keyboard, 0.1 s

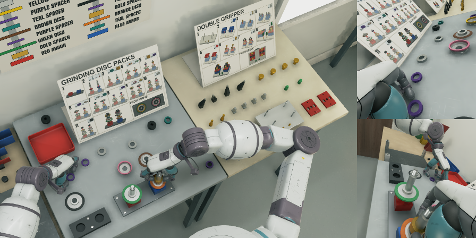R 100 1592 608, 1 98 -18, -100 1 0, 14, tips 25 34 133, 26 81 135, 9 55 79. L -242 1678 633, 17 98 -6, -34 0 -94, 25, tips 24 -26 133, 25 -90 135, 9 -54 93. Base. Camera 1676, 10 87 48, 99 -11 0

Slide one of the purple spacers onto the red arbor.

R> f2 x4
